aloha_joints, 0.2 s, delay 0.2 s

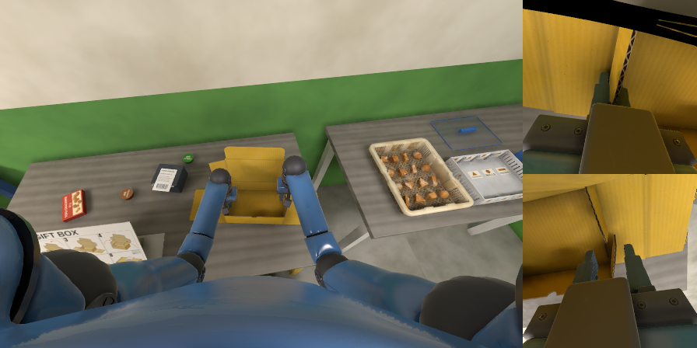R joints -19 11 92 0 -103 17, 477 -80 884, 0 0 -100, 3 -100 0, 39. L joints -6 7 82 0 -89 8, 470 175 798, 0 0 -100, 3 -100 0, 6. Torso joints 756. Base. Camera 94 3 1668, 53 3 -85, 6 -100 0
[-0.103, 0.114, 1.432, 0.000, -1.549, 0.137, 0.07, -0.329, 0.188, 1.608, -0.001, -1.798, 0.299, 0.42, 0.756, 0.000, 0.000, 0.000]

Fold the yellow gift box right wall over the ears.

[-0.100, 0.121, 1.386, -0.001, -1.519, 0.134, 0.00, -0.352, 0.198, 1.429, -0.001, -1.630, 0.323, 0.00, 0.756, 0.000, 0.000, 0.000]
